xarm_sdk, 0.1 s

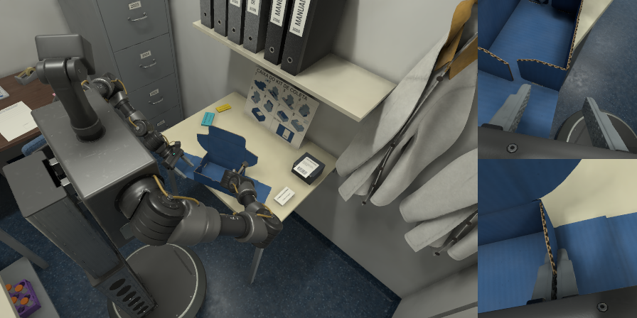R 551 -49 25, 56 25 -79, 41 -91 0, 2. L 373 140 56, 35 -65 -67, -88 -47 0, 66. Base. Camera -15 -596 1138, 45 45 -77, 75 -65 5
right.set_servo_cartesian([550.7, -49.5, 25.1, -179.9, -38.0, 24.2])
right.set_gripper_position(19)
left.set_servo_cartesian([372.9, 140.3, 55.8, 179.9, -47.9, -61.7])
left.set_gripper_position(510)
base.move(0.0, 0.0, 0.0)

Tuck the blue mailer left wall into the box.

right.set_servo_cartesian([551.5, -50.8, 21.9, -180.1, -38.0, 24.5])
right.set_gripper_position(2)
left.set_servo_cartesian([373.4, 140.0, 55.5, 179.9, -47.8, -61.7])
